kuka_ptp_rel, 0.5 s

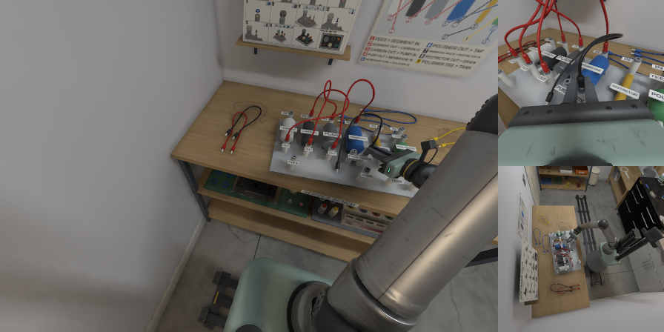R joints 16 33 -19 119 98 74 -148, 568 -95 906, 70 63 -34, 67 -75 1, 13. Torso joints 420. Base. Camera 2 173 1422, 56 19 -80, 32 -95 0

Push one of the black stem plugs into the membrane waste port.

PTP_REL {A1 0.28, A2 1.39, A3 0.33, A4 0.00, A5 0.68, A6 0.26, A7 -1.36}
GRIP(0.0)
